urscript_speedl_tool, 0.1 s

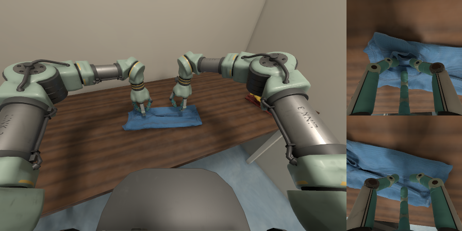R 34 427 495, -11 99 2, 98 11 -19, 28, tips 0 -22 147, 19 11 146, -19 11 146. L -165 444 475, 0 100 0, 71 0 70, 27, tips 0 22 146, 19 -11 147, -19 -11 147. Base. Head 0 45. Camera 1286, 0 71 70, 100 0 0

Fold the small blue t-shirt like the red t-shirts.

speedl(in_tool([0.000, 0.000, 0.000, 0.00, 0.00, 0.00]), a=5) # right
rq_move(204) # right
set_thumb([0.000, 0.000, 0.000]) # right
set_index([0.000, 0.000, 0.000]) # right
set_middle([0.000, 0.000, 0.000]) # right
speedl(in_tool([0.010, -0.011, -0.023, 0.00, 0.00, 0.00]), a=5) # left
rq_move(205) # left
set_thumb([0.000, 0.000, 0.000]) # left
set_index([0.000, 0.000, 0.000]) # left
set_middle([0.000, 0.000, 0.000]) # left
set_base([0.000, 0.000, 0.00])
set_head([0.00, 0.00])
